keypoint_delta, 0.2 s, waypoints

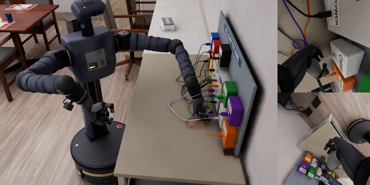R -119 635 764, 97 23 8, -23 97 -4, 14, tips 17 27 106, 17 67 108, 6 44 75, -10 40 66, -21 39 59. L 347 882 1003, 39 27 -88, -4 -95 -31, 12, tips 18 -28 107, 18 -66 108, 7 -43 74, -10 -40 66, -21 -39 59. Base. Camera 941, -2 57 82, 100 4 0

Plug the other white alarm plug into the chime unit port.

R500500500501496500499505500t500500500i500500500m500500501r500500499l500500500 L497494506500504502500495500t500499500i500502500m499500500r500500501l500500500 B500500500
